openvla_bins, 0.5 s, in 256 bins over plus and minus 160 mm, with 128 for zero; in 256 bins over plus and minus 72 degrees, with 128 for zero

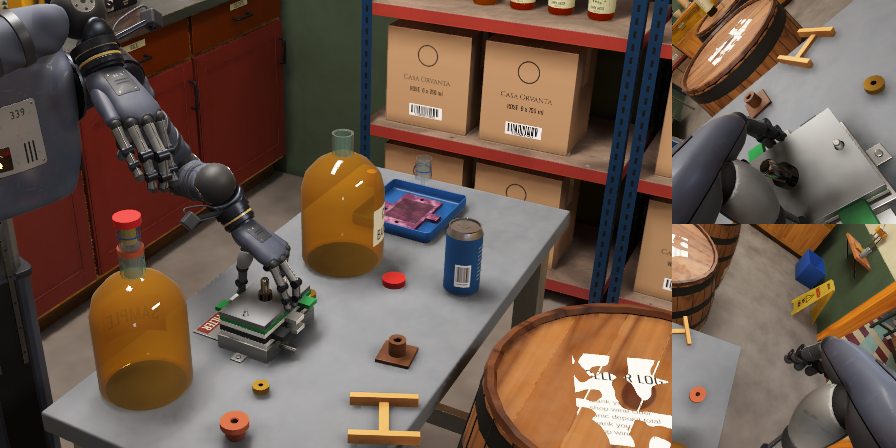R -261 -80 1267, 0 88 47, 68 35 -64, 96, tips 15 -12 123, 21 106 124, 4 106 125, -13 107 122, -28 104 102. L -128 130 1678, 2 90 44, -87 -20 45, 91, tips 15 5 125, 23 -101 125, 6 -101 125, -10 -43 56, -22 -42 51. Camera 987, 0 -88 -47

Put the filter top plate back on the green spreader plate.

128 128 128 128 128 128 255 128 128 128 128 128 128 128 128 128 128 128 128 128 128 128 128 129 128 128 127 128 254 127 154 126 129 113 126 128 115 128 128 128 128 128 128 128
